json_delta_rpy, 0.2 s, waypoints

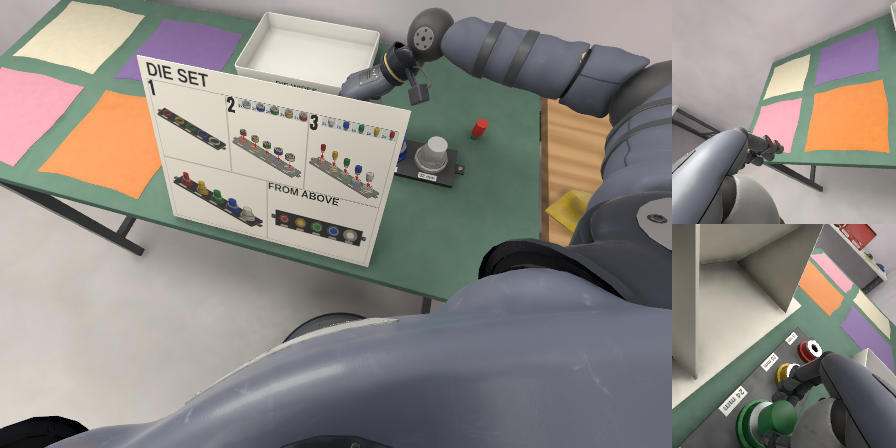R 521 -219 68, 0 0 -100, 38 92 0, 26, tips 15 25 124, 24 65 125, 6 67 126, -10 43 56, -22 42 51. L 455 435 333, 0 0 -100, -100 0 0, 96, tips 15 12 123, 21 -106 124, 4 -106 125, -13 -107 122, -28 -104 102. Base. Head -20 66. Camera 107 -20 576, 38 -14 -91, -34 -94 0

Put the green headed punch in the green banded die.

{"right": {"position": {"x": -0.9, "y": 0.4, "z": -3.8}, "grip": 0.11, "thumb": {"thumb_x": 1.4, "thumb_y": 21.9, "thumb_z": -6.9}, "index": {"index_x": -1.8, "index_y": -11.0, "index_z": -3.1}, "middle": {"middle_x": -0.4, "middle_y": -12.0, "middle_z": -4.9}, "ring": {"ring_x": -0.5, "ring_y": -0.4, "ring_z": 0.5}, "little": {"little_x": 0.6, "little_y": -0.6, "little_z": 0.1}}, "left": {"position": {"x": -0.6, "y": 0.2, "z": 0.1}}}
